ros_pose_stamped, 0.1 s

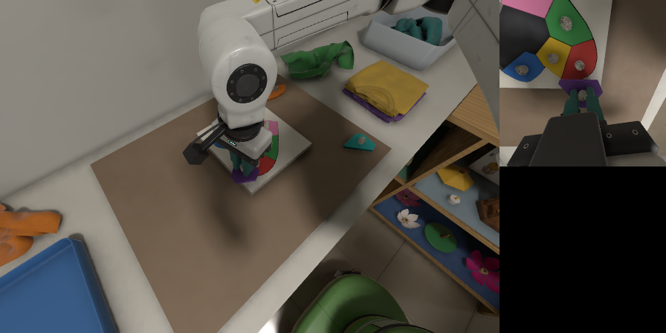R 660 30 84, -1 0 -100, -97 -23 0, 17. Base. Head -40 60. Camera 493 152 436, 38 -32 -87, -64 -77 0
pose: {position: {x: 0.6602, y: 0.0304, z: 0.0837}, orientation: {x: 0.784, y: -0.621, z: -0.003, w: 0.001}}
gripper: {position: 0.0166}
base: {forward: 0.0000, left: 0.0000, turn_left: 0.000}
head: {pan: -0.696, tilt: 1.046}

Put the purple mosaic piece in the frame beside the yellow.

pose: {position: {x: 0.6999, y: -0.0091, z: 0.0836}, orientation: {x: 0.744, y: -0.668, z: 0.002, w: 0.001}}
gripper: {position: 0.0003}
base: {forward: 0.0001, left: -0.0001, turn_left: 0.000}
